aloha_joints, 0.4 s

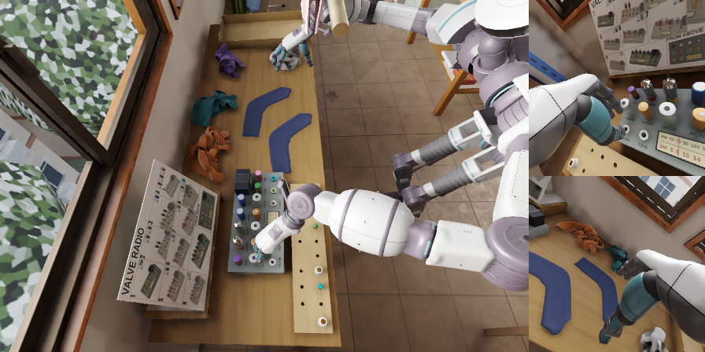R joints 87 58 -39 119 -123 92 -135, 708 -295 1051, 0 0 -100, 100 0 0, 119, tips 21 -14 152, 30 130 154, 6 130 155. L joints 137 58 -117 92 60 -66 80, 850 463 952, 1 1 -100, -80 -60 -2, 26, tips 21 -34 153, 34 -81 155, 8 -81 155. Torso joints 398. Base. Camera 817 735 1867, 4 -51 -86, -100 4 -7
[2.393, 1.010, -2.048, 1.604, 1.053, -1.157, 1.404, 0.22, 0.021, -0.034, 0.153, 0.034, -0.081, 0.155, 0.008, -0.081, 0.155, 1.523, 1.017, -0.683, 2.080, -2.148, 1.604, -2.359, 1.00, 0.021, -0.014, 0.152, 0.030, 0.130, 0.154, 0.006, 0.130, 0.155, 0.398, 0.000, 0.000, 0.000]

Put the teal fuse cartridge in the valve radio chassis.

[2.442, 1.250, -2.090, 1.801, 0.981, -1.163, 1.376, 0.21, 0.022, -0.035, 0.153, 0.033, -0.081, 0.155, 0.009, -0.081, 0.155, 1.528, 1.016, -0.683, 2.081, -2.148, 1.608, -2.359, 1.00, 0.021, -0.014, 0.152, 0.030, 0.130, 0.154, 0.006, 0.130, 0.155, 0.397, 0.000, 0.000, 0.000]
